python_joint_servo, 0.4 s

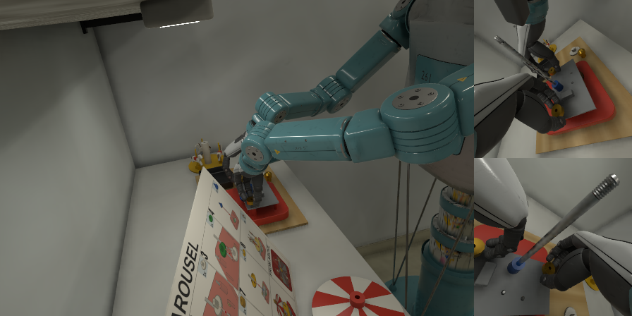R joints 48 12 -45 79 6 -82 56, 597 -135 882, 0 0 -100, 96 -30 0, 27, tips 15 26 124, 24 68 125, 6 68 125. L joints 76 9 -88 52 93 -44 -30, 582 -11 883, 0 0 -100, -42 91 0, 27, tips 15 -26 124, 24 -68 125, 6 -68 125. Torso joints 346. Base. Camera 624 678 1338, -3 -90 -44, -99 9 -13
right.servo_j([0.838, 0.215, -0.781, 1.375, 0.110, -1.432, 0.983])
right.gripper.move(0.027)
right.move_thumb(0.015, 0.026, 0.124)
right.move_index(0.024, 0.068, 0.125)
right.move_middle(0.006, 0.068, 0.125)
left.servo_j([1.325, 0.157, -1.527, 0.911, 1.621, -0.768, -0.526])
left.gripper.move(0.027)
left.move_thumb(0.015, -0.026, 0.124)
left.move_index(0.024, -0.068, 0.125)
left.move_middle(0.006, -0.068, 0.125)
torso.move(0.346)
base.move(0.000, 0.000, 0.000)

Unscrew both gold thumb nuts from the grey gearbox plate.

right.servo_j([0.835, 0.293, -0.790, 1.410, 0.266, -1.292, 0.749])
right.gripper.move(0.005)
right.move_thumb(0.016, 0.036, 0.122)
right.move_index(0.023, 0.064, 0.125)
right.move_middle(0.006, 0.062, 0.124)
left.servo_j([1.352, 0.203, -1.616, 1.073, 1.331, -0.692, 0.026])
left.gripper.move(0.005)
left.move_thumb(0.015, -0.034, 0.123)
left.move_index(0.024, -0.062, 0.125)
left.move_middle(0.006, -0.060, 0.125)
